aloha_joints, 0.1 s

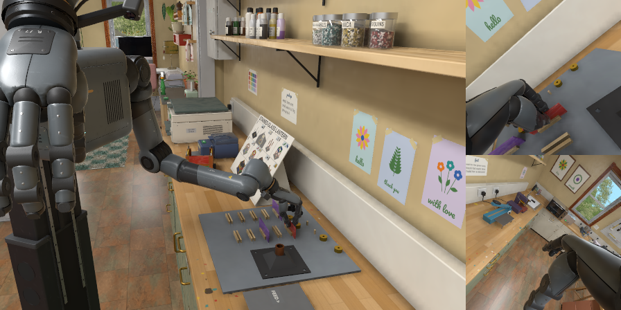R joints 62 114 -44 97 -100 91 -117, 479 -500 530, -1 0 -100, 50 -87 -1, 96, tips 17 -13 122, 29 106 123, 6 107 125, -18 107 121. L joints 0 12 -9 88 -19 -56 51, 559 338 45, 8 4 -100, -84 -53 -9, 0, tips 16 -40 124, 24 -53 125, 6 -54 124, -13 -40 60. Torso joints 848. Base. Camera 740 -762 660, -31 89 -32, 94 33 0
[0.008, 0.212, -0.153, 1.534, -0.334, -0.981, 0.890, 0.00, 0.016, -0.040, 0.124, 0.024, -0.053, 0.125, 0.006, -0.054, 0.124, -0.013, -0.040, 0.060, 1.082, 1.986, -0.762, 1.698, -1.751, 1.586, -2.047, 1.00, 0.017, -0.013, 0.122, 0.029, 0.106, 0.123, 0.006, 0.107, 0.125, -0.018, 0.107, 0.121, 0.848, 0.000, 0.000, 0.000]

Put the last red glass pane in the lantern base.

[0.008, 0.214, -0.151, 1.553, -0.326, -0.999, 0.879, 0.00, 0.020, -0.064, 0.113, 0.023, -0.039, 0.119, 0.006, -0.045, 0.119, -0.013, -0.041, 0.058, 1.082, 1.986, -0.762, 1.699, -1.750, 1.586, -2.046, 1.00, 0.017, -0.013, 0.122, 0.029, 0.106, 0.124, 0.006, 0.107, 0.125, -0.018, 0.107, 0.121, 0.848, 0.000, 0.000, 0.000]
